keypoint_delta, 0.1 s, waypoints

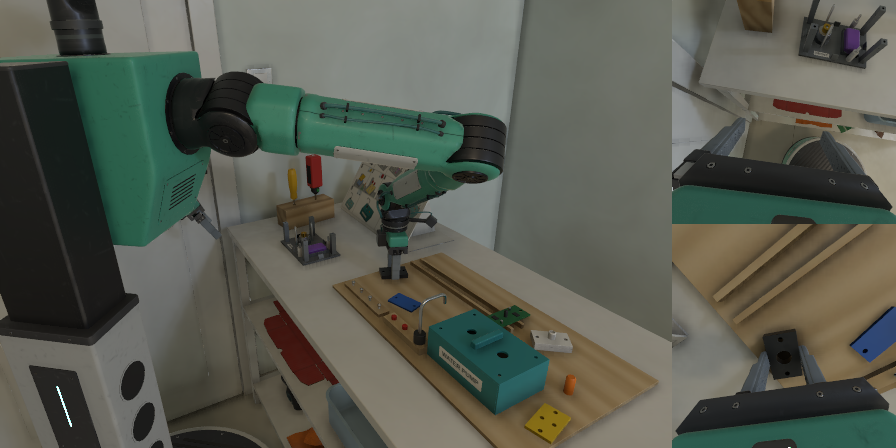R 135 586 1038, -1 100 -1, 7 -1 -100, 43. L -379 514 1191, 46 85 24, 46 0 -89, 110. Base. Camera 610, -1 40 92, 100 3 0

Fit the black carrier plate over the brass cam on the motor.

R494472506500499492499499508 L500499501499500498499503498 B500500500
